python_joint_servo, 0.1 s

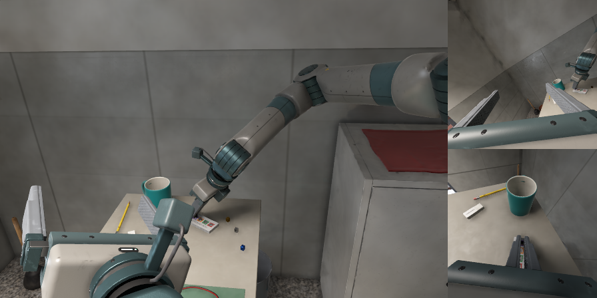R joints 66 62 -94 111 34 -70 -85, 623 -437 36, 48 -27 -83, -49 -87 0, 9. L joints 38 29 -28 126 -128 48 -19, 635 22 386, 60 -80 -7, -75 -52 -42, 128. Torso joints 753. Camera 411 365 641, 13 -89 -44, -99 -13 -3
right.servo_j([1.147, 1.075, -1.632, 1.939, 0.588, -1.229, -1.485])
right.gripper.move(0.009)
left.servo_j([0.656, 0.507, -0.493, 2.205, -2.229, 0.846, -0.324])
left.gripper.move(0.128)
torso.move(0.753)

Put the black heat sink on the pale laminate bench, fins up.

right.servo_j([1.142, 1.092, -1.634, 2.076, 0.557, -1.325, -1.430])
right.gripper.move(0.008)
left.servo_j([0.656, 0.508, -0.493, 2.205, -2.230, 0.847, -0.323])
